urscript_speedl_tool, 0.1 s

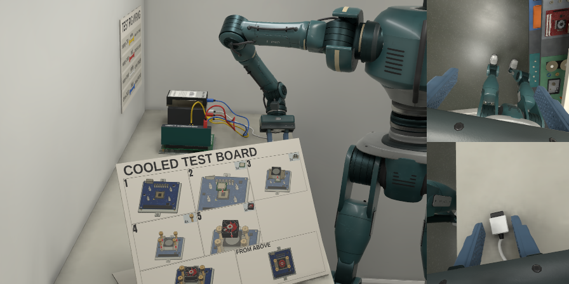R 233 656 1822, 4 82 -57, -100 1 -6, 39. L 606 326 1259, 0 100 0, -93 0 37, 110. Base. Camera 678, 1 33 95, 100 -3 0

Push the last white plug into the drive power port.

speedl(in_tool([-0.005, 0.001, 0.002, 0.00, 0.00, 0.00]), a=5) # right
rq_move(165) # right
speedl(in_tool([0.000, 0.000, 0.000, 0.00, 0.00, 0.00]), a=5) # left
rq_move(0) # left
set_base([0.000, 0.000, 0.00])
